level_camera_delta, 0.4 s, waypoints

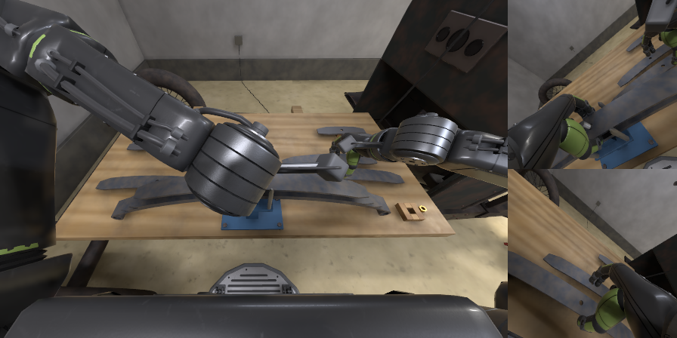R 246 376 312, -1 100 4, -2 -4 100, 65, tips 15 7 124, 24 87 125, 6 87 125, -10 40 66, -22 39 59. L -4 310 201, 1 100 3, 2 2 -100, 27, tips 15 -25 124, 24 -70 125, 6 -65 125, -10 -43 56, -22 -41 51. Base. Head 0 52. Camera 467, 0 79 61, 100 0 0

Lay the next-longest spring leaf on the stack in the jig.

R500518500500500500501t500500500i500500500m500500500r500500499l500500500 L500497500500500500485t501486496i499508498m500506498r500500501l500500500 B500500500
